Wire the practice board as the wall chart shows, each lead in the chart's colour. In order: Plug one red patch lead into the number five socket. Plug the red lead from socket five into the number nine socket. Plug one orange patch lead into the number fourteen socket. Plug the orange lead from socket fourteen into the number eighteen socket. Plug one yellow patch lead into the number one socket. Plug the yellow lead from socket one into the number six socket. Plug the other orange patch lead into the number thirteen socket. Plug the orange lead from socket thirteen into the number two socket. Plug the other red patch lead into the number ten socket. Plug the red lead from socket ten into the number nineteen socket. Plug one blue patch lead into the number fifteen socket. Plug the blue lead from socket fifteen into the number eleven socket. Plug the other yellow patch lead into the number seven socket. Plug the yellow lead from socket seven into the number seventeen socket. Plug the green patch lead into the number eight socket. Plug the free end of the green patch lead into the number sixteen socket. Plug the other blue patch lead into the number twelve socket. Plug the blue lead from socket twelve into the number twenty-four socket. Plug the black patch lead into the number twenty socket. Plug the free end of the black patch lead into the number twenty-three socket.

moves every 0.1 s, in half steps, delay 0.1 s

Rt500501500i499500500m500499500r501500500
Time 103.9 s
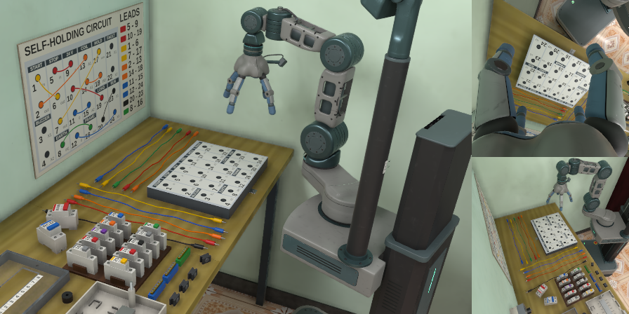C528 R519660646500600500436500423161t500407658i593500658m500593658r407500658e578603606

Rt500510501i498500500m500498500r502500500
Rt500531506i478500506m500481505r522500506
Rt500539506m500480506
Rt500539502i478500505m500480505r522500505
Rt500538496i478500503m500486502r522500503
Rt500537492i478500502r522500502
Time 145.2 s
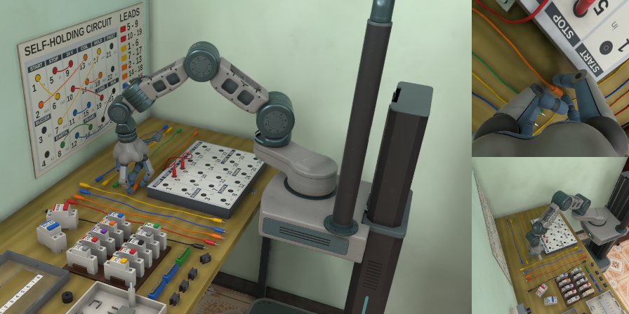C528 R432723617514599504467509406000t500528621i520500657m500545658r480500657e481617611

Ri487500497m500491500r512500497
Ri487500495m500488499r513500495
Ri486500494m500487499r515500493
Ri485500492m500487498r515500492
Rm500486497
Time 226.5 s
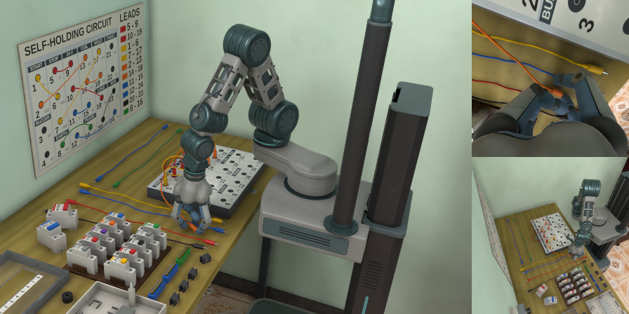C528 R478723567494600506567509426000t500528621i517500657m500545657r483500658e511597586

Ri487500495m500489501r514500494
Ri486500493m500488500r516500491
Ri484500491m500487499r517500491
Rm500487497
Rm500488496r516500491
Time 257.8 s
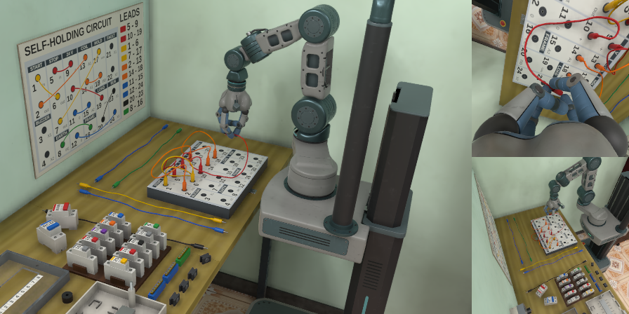C528 R508691652500600500429500570000t500528621i510500656m500543658r490500656e562589623

R506502493476500475500
R506502491462500463500
R511504490456500455500
R511508489455500453500
R511516489457500458500
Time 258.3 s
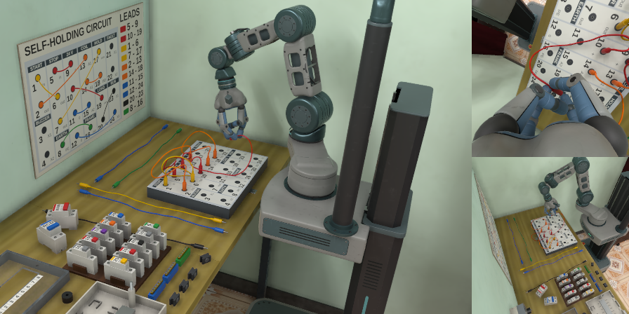C528 R511692648532589468436545563000t500528621i510500656m500543658r490500656e541594636

R511538490472500472500
R508558494487500486500
R506560493495500495500
R501550496
R500538500
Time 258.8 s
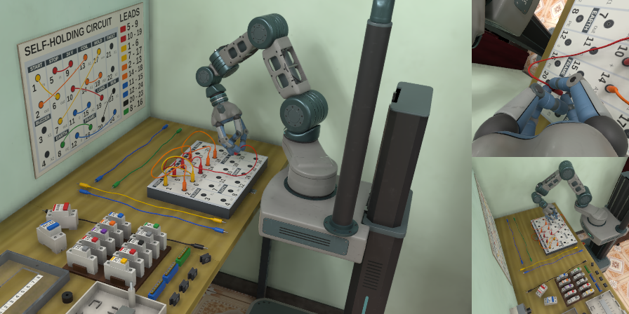C528 R514704646544578456444562555000t500528621i510500656m500543658r490500656e527603646

R499526502
R498516501
R498508501
R495504505
R492504508m500497500
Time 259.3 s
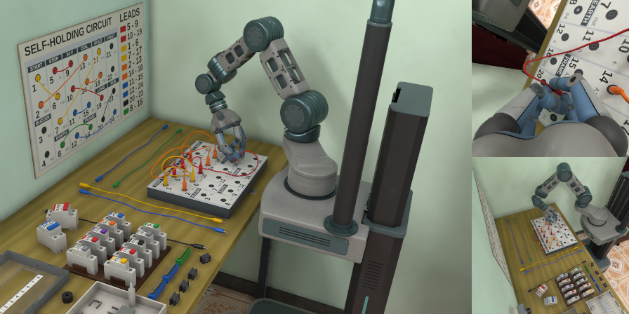C528 R513708647544579457444562555000t500528621i510500656m500543658r490500656e525605648

R492504506m500495499
R495502505m500494499
R494500507499500498500
R492498508493500494500
R489498510490500489500
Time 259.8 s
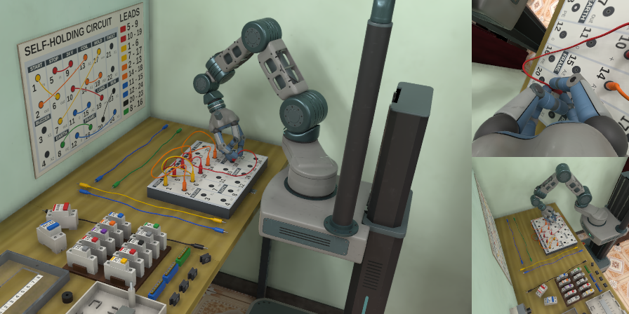C528 R512708648546577455445564554000t500528621i510500656m500539657r490500656e523607649

R486498513489500489500
R486498515490500491500m500504501
R486500513495500495500
R489500511502500501500m500504501
R490500508510500511500
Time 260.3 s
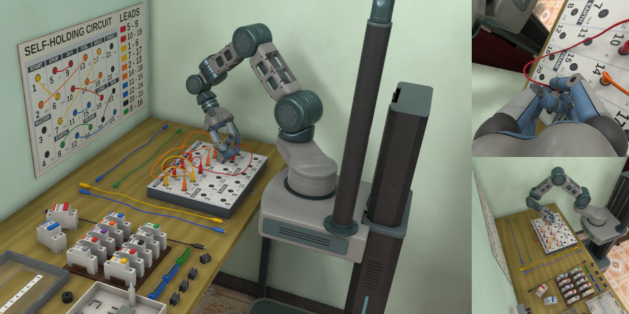C528 R508707651550571451450571550000t500528621i510500656m500541658r490500656e518612653

R497500503521500522500
R502500499530500529500e570450456
R505504495529502530500
R505506497524502525500
R502510499515500514500
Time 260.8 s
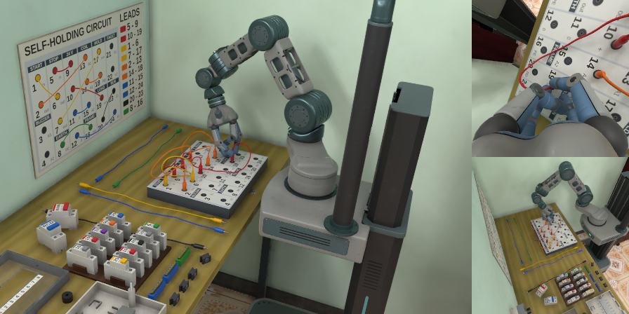C528 R508708652532589468437546563000t500528621i510500656m500541658r491500656e531602644

R501516498507500506500
R500518500
R500518500
hold
hold
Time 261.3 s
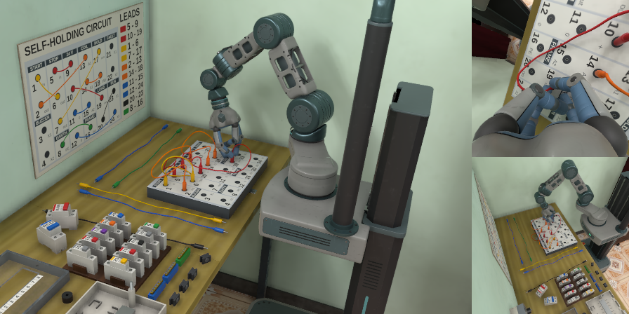C528 R509710651530591470436542564000t500528621i510500656m500541658r491500655e532601643

R498502501
R498496501
R498496501
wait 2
Ri508500500m500504500r492500500
R498498501
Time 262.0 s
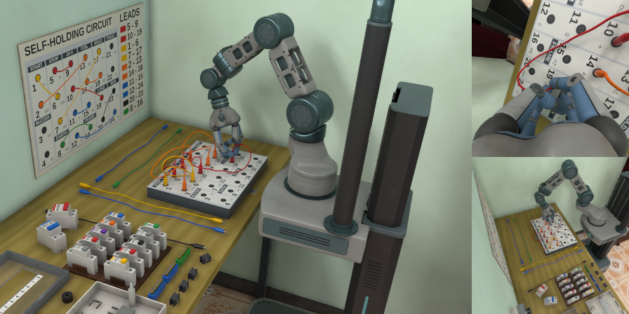C528 R508709652530591470436542564000t500528621i511500656m500542658r490500655e533601643

Ri508500500r492500500
Ri508500500r492500500
Ri505500501r494500501
Ri502500501r497500502
hold
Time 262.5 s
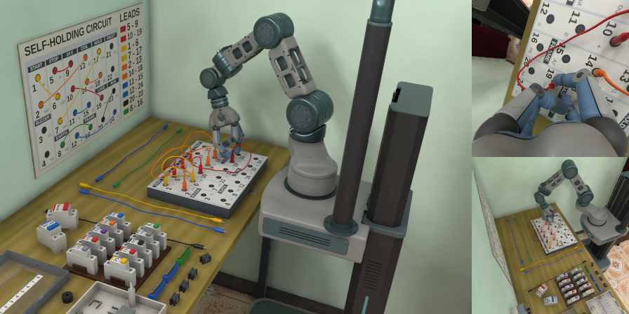C528 R508709652530591470436542564000t500528621i521500657m500545658r479500657e533601643

Ri499500501
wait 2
R501482498505500505500
R501460498511498511500
R504430493518492519500
R503414488521484524500
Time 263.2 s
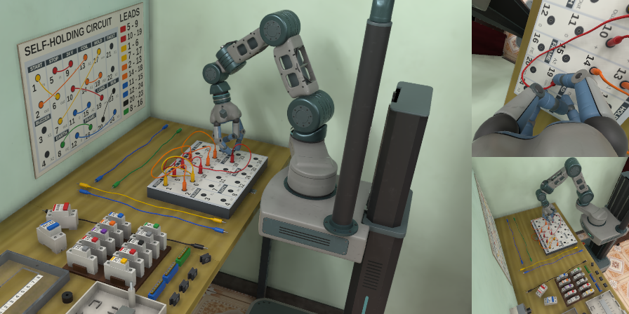C528 R508701651523595478431532565000t500528621i521500658m500545658r480500657e541595636

R503416480520468526500
R502430468518452525500
R500454452513440522500
R499474442507430519500
R497490433505426514500
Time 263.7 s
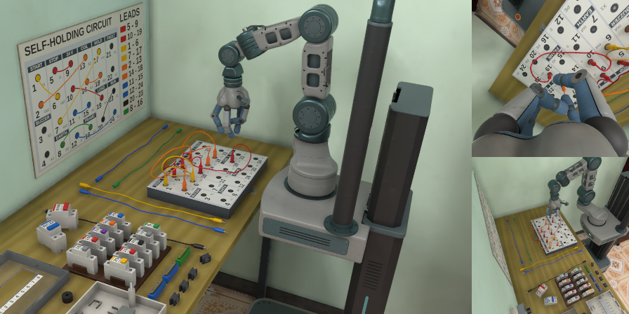C528 R508686642505600498405506529000t500528621i520500658m500545658r480500657e565588621

R497498427501426511500
R495500424498426506500
R495500424499426502500
R495500424498426499500
R495500424498426499500
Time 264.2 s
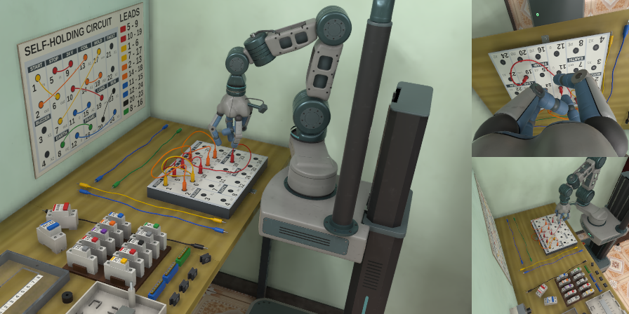C528 R507685622500600501408500462000t500528621i520500658m500545658r480500657e572589620

R495500424498426499500
R495500424498426499500e486496507
R495500424498426501500e481496503
R497500425498426501500
R493500426496426501500
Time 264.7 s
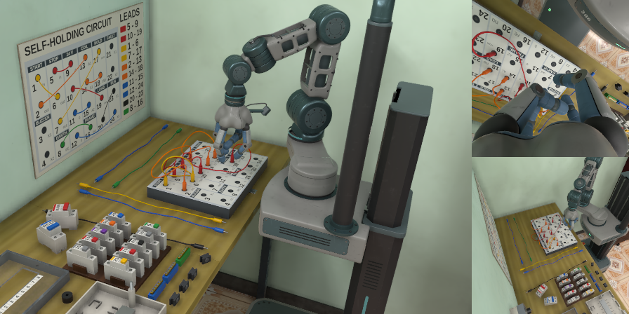C528 R506685602500600500454500411000t500528621i521500658m500545658r480500657e567588622

R493500426496426501500
R495500424496426501500
R495500424496426501500
R493502426496426499500
R494504428494426498500
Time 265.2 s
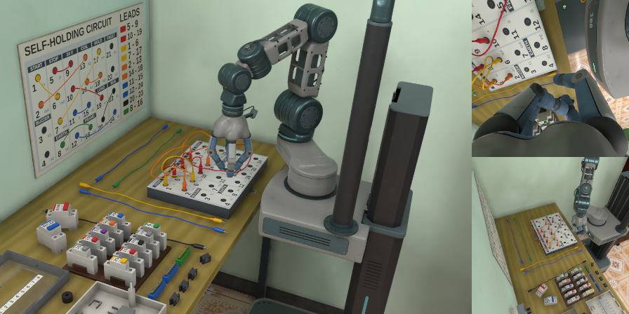C528 R504685582501600497521497402000t500528621i520500658m500545658r480500657e556588621

R497516435494426498500
R495528441496426499500
R495544447497426497500
R496554453497428497500
R498562462497434497500
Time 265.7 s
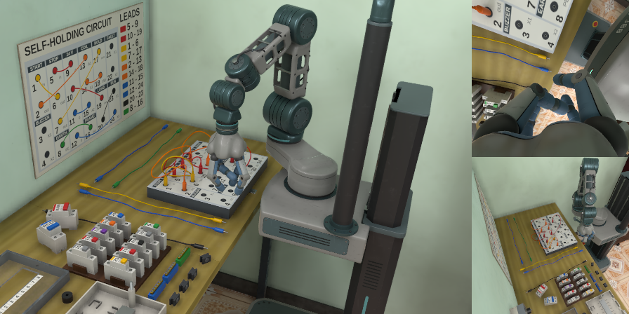C528 R503694566506600496578492438000t500528621i520500658m500545658r480500657e541588611

R498562468497446497500
R499550479496466499500
R498536491498482499500
R501518498
R500506500500498500500
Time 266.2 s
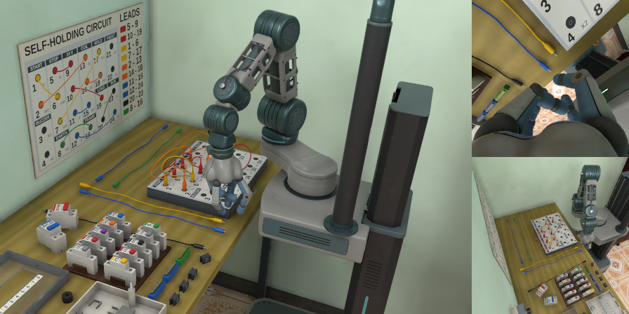C528 R503706562510599497592490463000t500528621i520500658m500545658r480500657e530590602

R500500500
hold
hold
R489510503502500509500e507506496
R479524509506502516500
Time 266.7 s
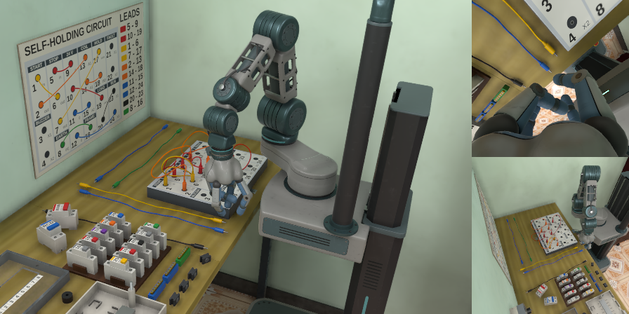C528 R502707562507600497593492463000t500528621i520500658m500545658r480500657e531591602

R472536511508502523500
R468542510510502523500
R477542508507502519500
R490540506
R498534501
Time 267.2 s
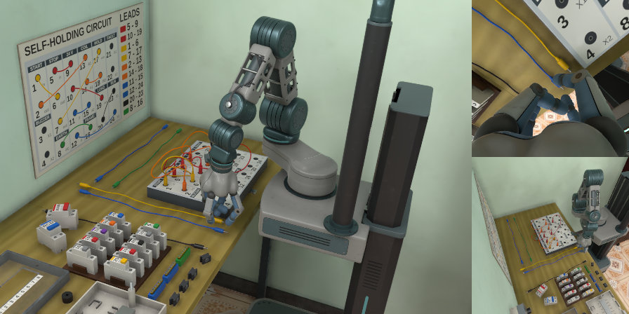C528 R495717564492600504592509462000t500528621i520500658m500545658r480500657e527593594

R500530500
R502524501
R500518500
R500512500
R500506500m500500499
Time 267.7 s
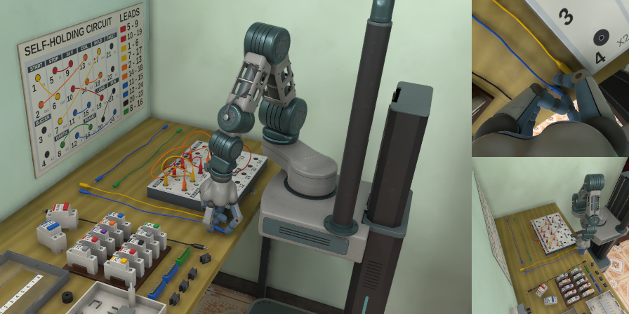C528 R495723564492600503592509462000t500528621i520500658m500545658r480500657e524596589

Rm500501499
hold
Rm500502500
Rm500502501
R500502500m500502502
Rm500501503
R500504500
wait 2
R498502501501500502500m500502501
